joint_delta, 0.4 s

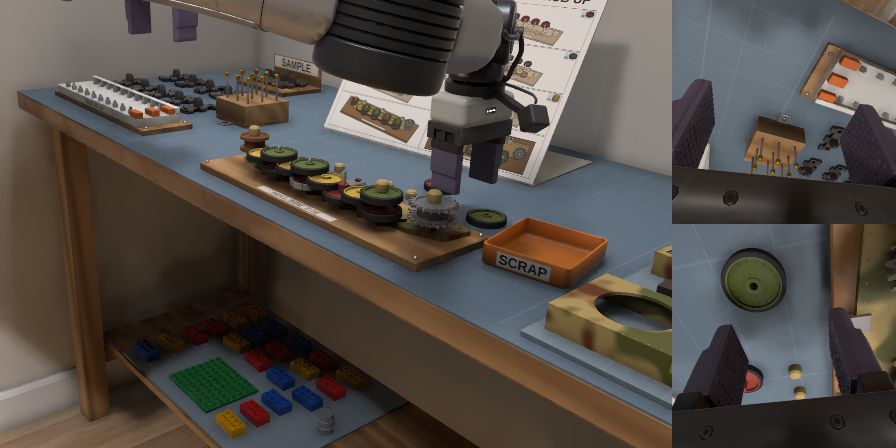R joints 59 72 -67 94 80 -84 -58, 481 -501 57, 0 0 -100, -98 20 0, 61. L joints 88 21 -84 108 90 -96 87, 449 17 181, 0 0 -100, 0 100 0, 94. Torso joints 354. Base. Camera -296 -889 323, 74 56 -37, 61 -79 4

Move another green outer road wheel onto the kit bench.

R535516482687509459672500 L501500501500501499500500 T499
